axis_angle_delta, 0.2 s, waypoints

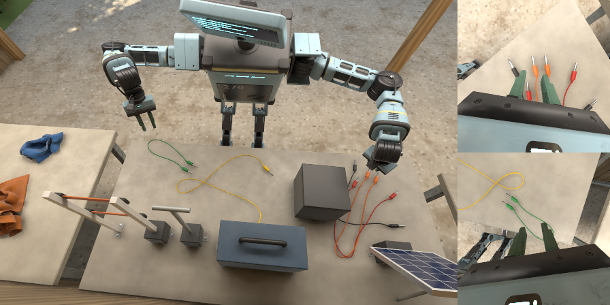R 386 -383 231, 32 14 -94, 42 -91 0, 31. L 429 574 106, -24 31 -92, 78 63 1, 31. Base. Camera 930 19 997, -50 -7 -86, -9 100 -2

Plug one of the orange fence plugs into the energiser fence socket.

right position: 0.0 0.0 0.0; rotation: -0.06 0.04 1.00 0.5
left position: 0.5 1.5 -2.3; rotation: 0.00 0.01 1.00 17.9
base: 0.0 0.0 0.0
